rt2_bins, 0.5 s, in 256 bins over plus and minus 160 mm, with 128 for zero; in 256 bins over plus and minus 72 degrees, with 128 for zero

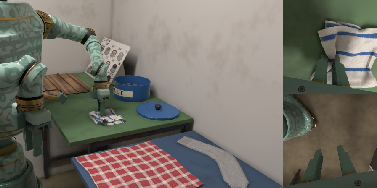R 327 -293 137, 0 0 -100, 87 -49 0, 30. L 342 273 15, 11 -13 -99, 64 -75 17, 10. Base. Camera 703 -902 537, -14 94 -32, 98 17 7

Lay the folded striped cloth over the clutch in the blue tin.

0 128 128 128 128 128 128 184 130 125 129 128 128 128 242 128 128 128
